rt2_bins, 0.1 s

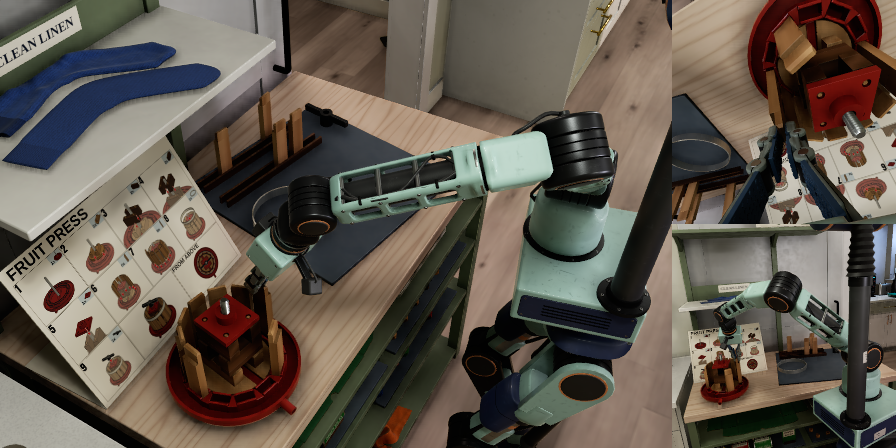R 525 314 181, 43 -20 -88, 41 91 0, 7. Base. Camera 155 1094 1108, 21 -70 -68, -96 -28 0

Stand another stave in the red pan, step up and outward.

0 128 127 126 128 128 128 255 128 128 128
